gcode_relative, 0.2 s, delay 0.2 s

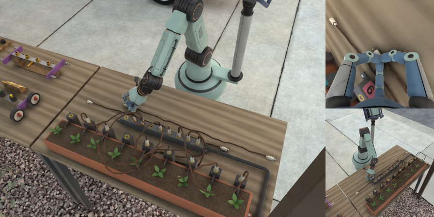R 370 -228 864, 9 -57 -82, -14 81 -58, 0, tips 0 -4 132, 8 5 132, -9 4 131. Base. Camera 1097 352 1908, -57 -30 -77, -43 90 -3

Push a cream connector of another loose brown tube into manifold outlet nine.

G91 G1 X-0.6 Y-0.4 Z2.9 A0.0 B0.0 C0.0 S9.9
M100 (thumb) 0.0 -11.0 1.4
M100 (index) 7.0 3.8 1.2
M100 (middle) -7.1 3.9 1.0
